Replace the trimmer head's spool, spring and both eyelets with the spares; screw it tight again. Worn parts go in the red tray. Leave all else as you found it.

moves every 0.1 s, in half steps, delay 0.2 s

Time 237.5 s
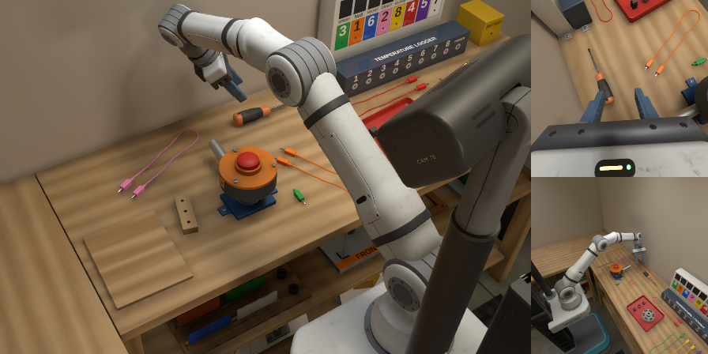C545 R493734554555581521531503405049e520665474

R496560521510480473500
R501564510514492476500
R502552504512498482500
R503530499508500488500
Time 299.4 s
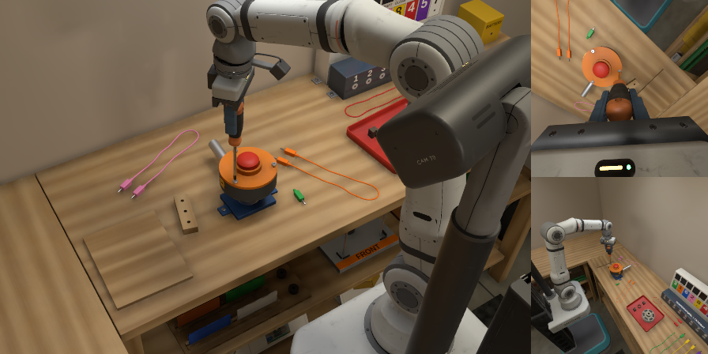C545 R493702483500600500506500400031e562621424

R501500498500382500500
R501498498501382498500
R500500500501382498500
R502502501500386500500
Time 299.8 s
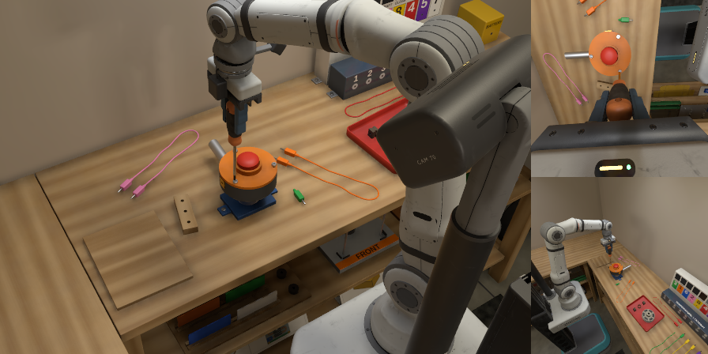C545 R493702483500600500573500432031e562621423

R502504501500396500500
R501508498500434500500
R500512500500482500500
R500508500500540500500
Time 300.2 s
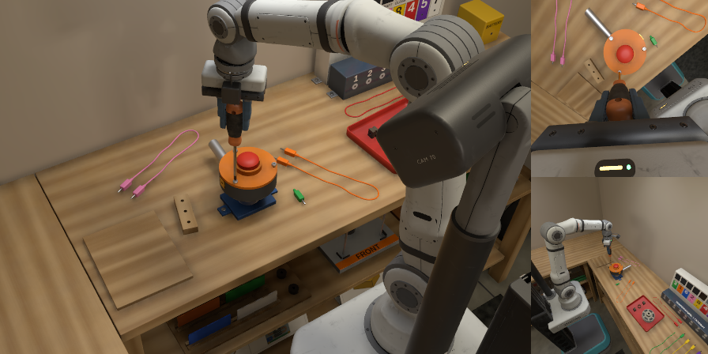C545 R494702483500600500600500503031e562621424

R499508502500586500500
R497508501500610500500
R499508502500618500500
R500508500500620500500
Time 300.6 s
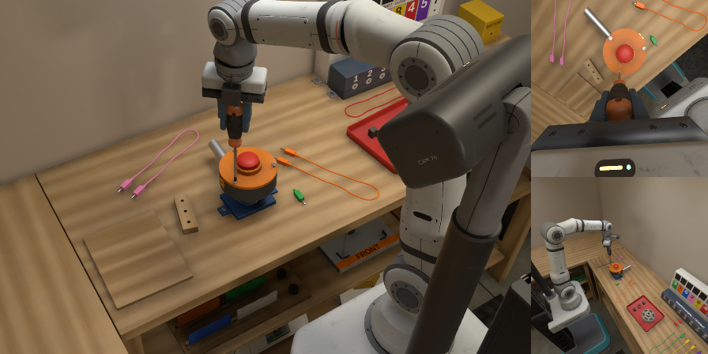C545 R493703483500600500594500467031e561621424

R500508500499622502500
R499508502499622502500
R499508502499620502500
R497508501500620500500
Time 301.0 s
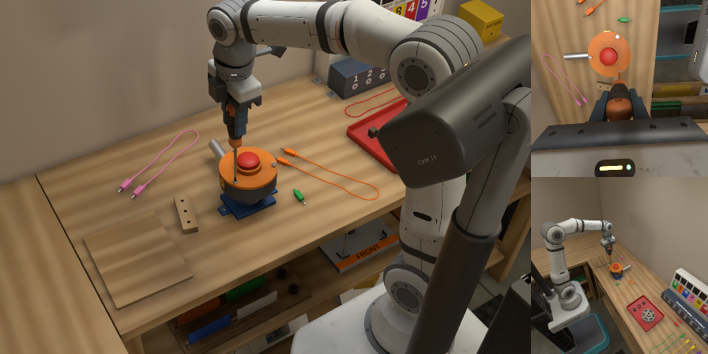C545 R493703483500600500536500407031e561621424

R497508501500622500500
R499508502499622502500
R499508502499620502500
R500508500501620503500
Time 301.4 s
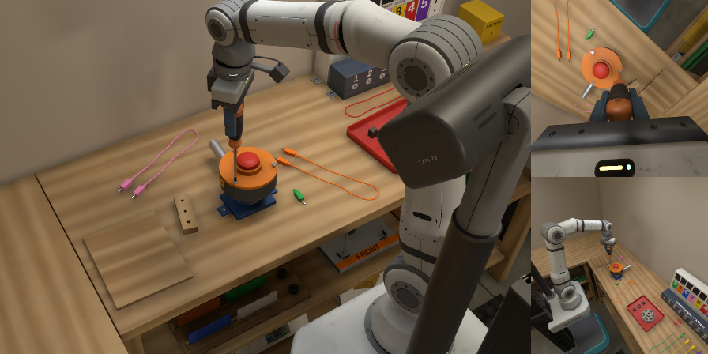C545 R493703483501600500452501412031e561622424

R500508500501622503500
R499508502501622503500
R499508502499620502500
R499508502499620502500
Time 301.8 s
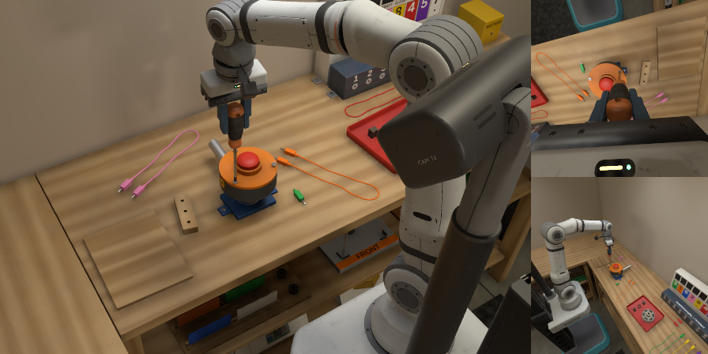C545 R493703483500600500400500491031e561622424

R500508500501622503500
R500508500501622503500
R500508500499620502500
R499508502499616502500
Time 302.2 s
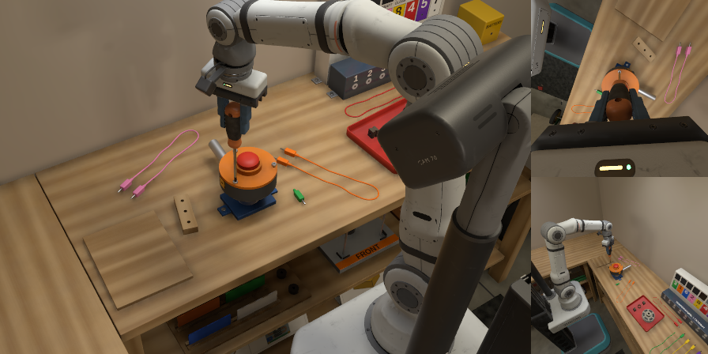C545 R494703483500600500429500570031e561622424

R498508499499606502500
R498508499502568501500
hold
R499508502500506500500
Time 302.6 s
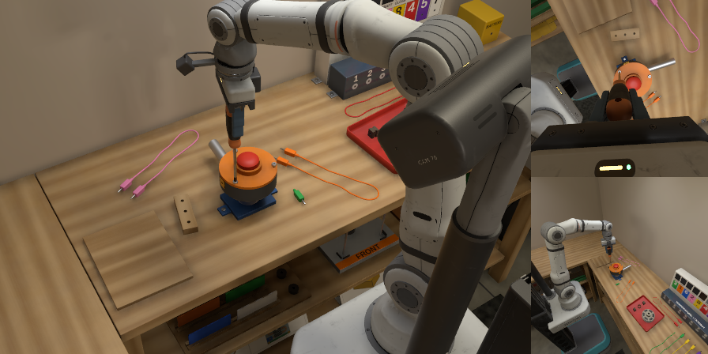C545 R494703483500600500487500599031e561621424

hold
hold
R500500500
R502494501500494500500
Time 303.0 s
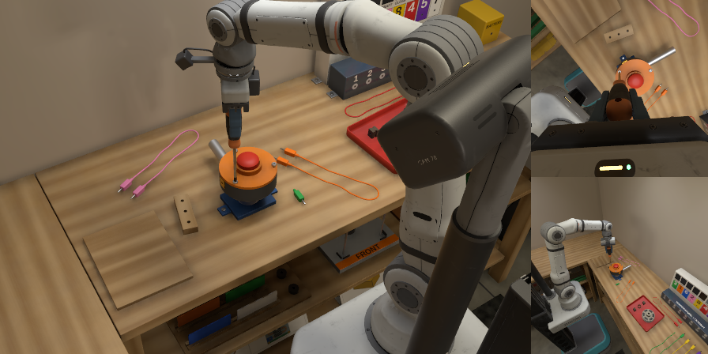C545 R494703483500600500492500600031e561622424

R501492503500458500500
R501492503500416500500
R500496500500392500500
R500498500500384500500
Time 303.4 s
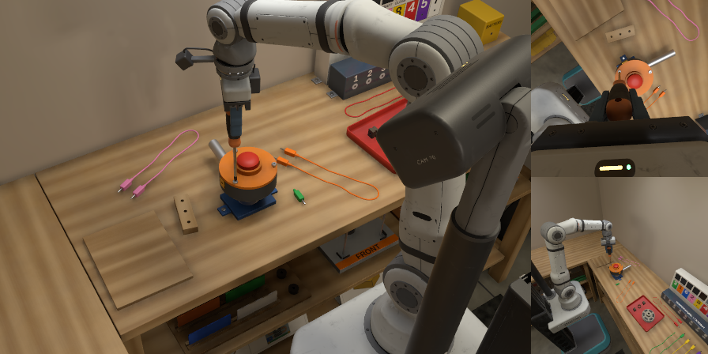C545 R494702483500600500471500596031e561622424

R500498500500382500500
R499498502500382500500
R497500501501382498500
R498500499501382498500
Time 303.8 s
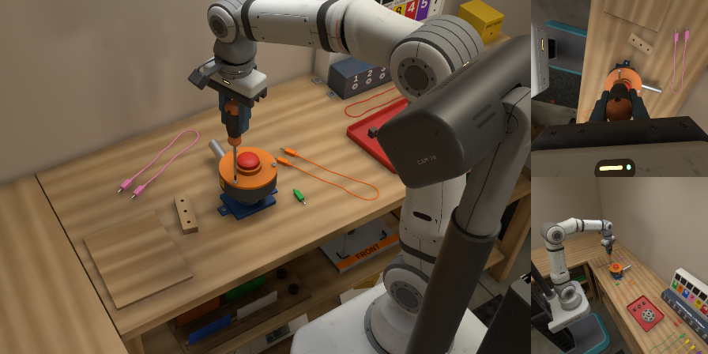C545 R494702483500600500409500542031e561621424

R498500499501382498500
R500498500500382500500
R500498500500382500500
R501500498501382498500
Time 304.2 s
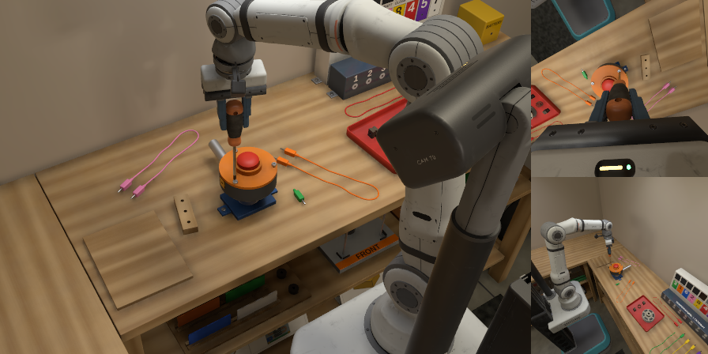C545 R493702483500600500409500458031e561621424

R501500498501380498500
R500500500501380498500
R500498500500382500500
R501498498500382500500
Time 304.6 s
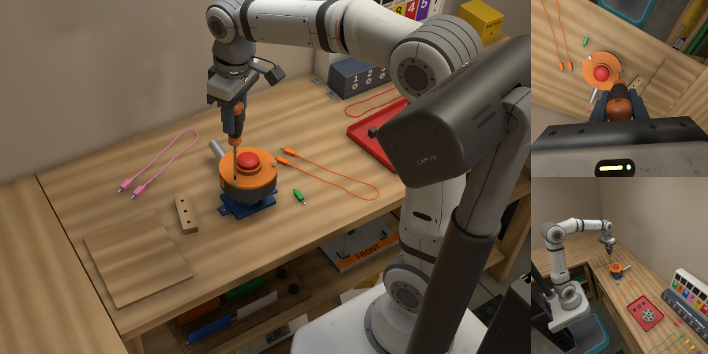C545 R493702483500600500474500403031e561621424

R501498498501382498500
R500500500501382498500
R500500500501382498500
R502500501500382500500
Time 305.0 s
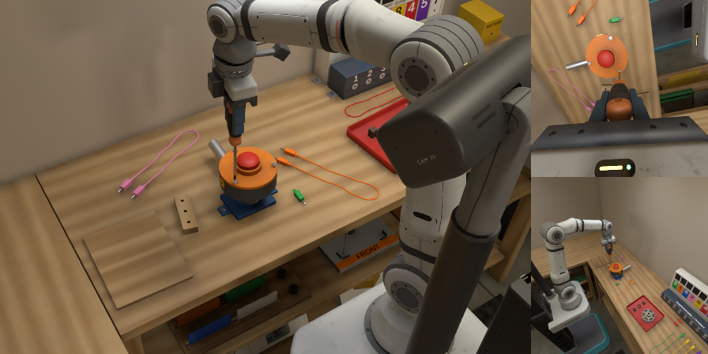C545 R493702483500600500557500418031e561621424

R503502499500386500500
R501504498500396500500
R500508500501434498500
R500512500
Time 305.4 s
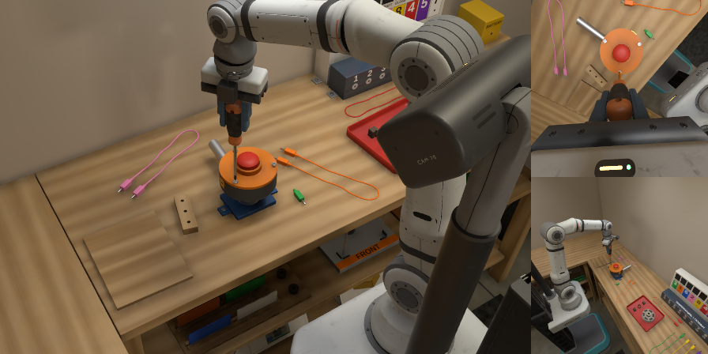C545 R494702483500600500599500487031e562621424

R500510500500496500500
hold
hold
R500506500500536500500
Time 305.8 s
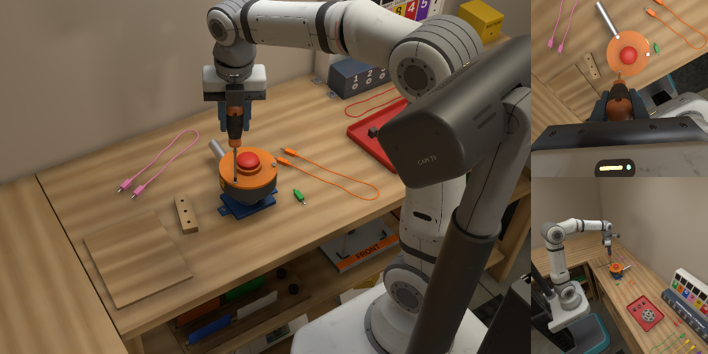C545 R494703483500600500600500508031e561621424

R500508500500572500500
R499508502500586500500
R499508502500586500500
R499508502500588500500
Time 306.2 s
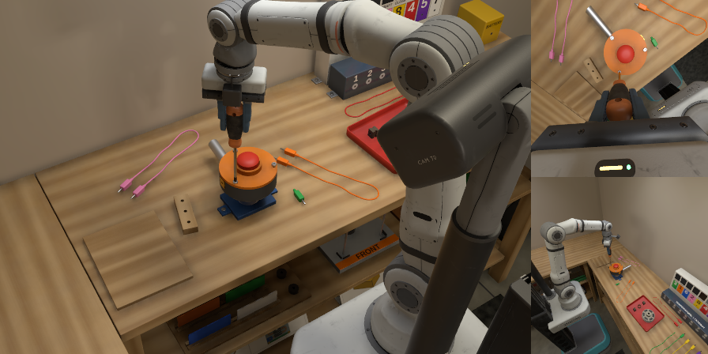C545 R494703483500600500597500476031e561621424

R499508502499588502500
R499508502499588502500
R497508501500588500500
R497508501500588500500
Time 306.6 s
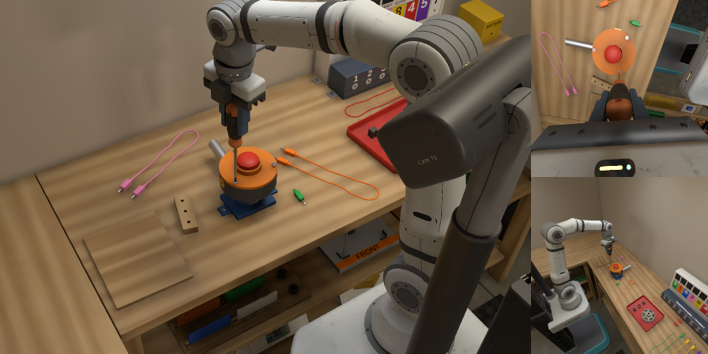C545 R494703483500600500564500424031e561622424

R497508501502588501500
R499508502501588503500
R499508502501588503500
R499508502499588502500
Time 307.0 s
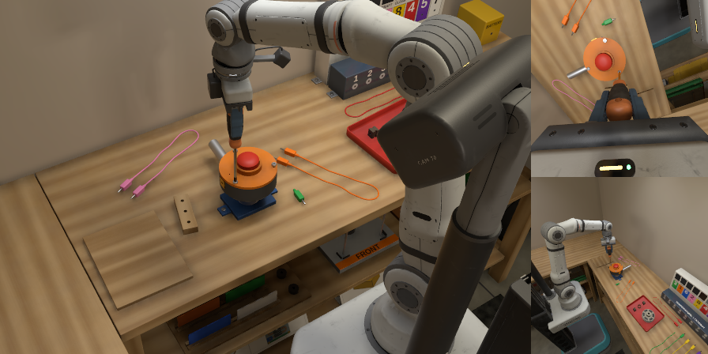C545 R493703483501600500507500400031e561622424

R499508502499588502500
R499508502501588503500
R499508502501586503500
R499508502500568500500
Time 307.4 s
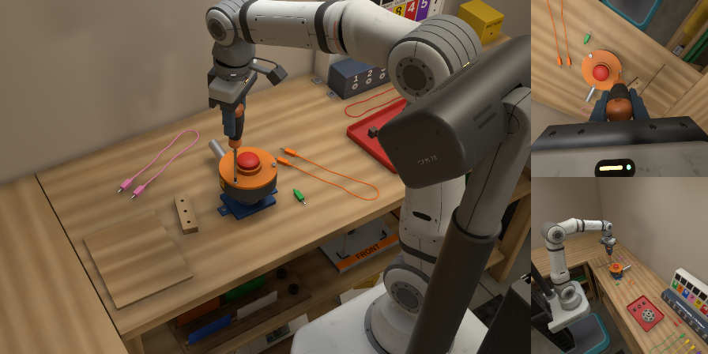C545 R493703483500600500448500415031e561622424

R499500502500492500500
hold
hold
hold
